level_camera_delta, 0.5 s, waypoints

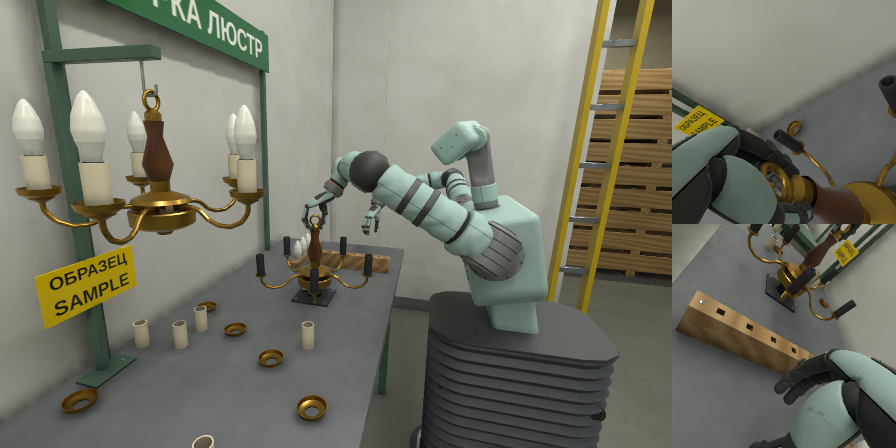R 162 377 1418, 0 100 0, -71 0 -71, 46, tips 13 10 105, 20 68 105, 5 68 106. L -59 259 1020, 0 100 0, 96 0 28, 21, tips 13 -22 104, 20 -57 106, 5 -55 105. Base. Camera 498, 0 24 97, 100 -2 0

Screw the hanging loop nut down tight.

R500500500500500500501t500499500i500500500m500500500 L500500501500610499481t501477492i498514495m499510496 B500500500
